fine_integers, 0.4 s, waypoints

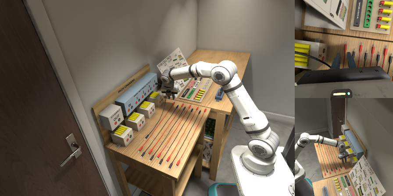R 525 -418 80, -7 -33 -94, -98 18 1, 21. Base. Camera 454 681 821, 18 -81 -55, -98 -14 -12
52477,-41791,7997,18336,-21961,3045,2121,0,0,0

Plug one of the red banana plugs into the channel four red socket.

51874,-43103,4277,15963,-23488,2834,2121,14,0,0
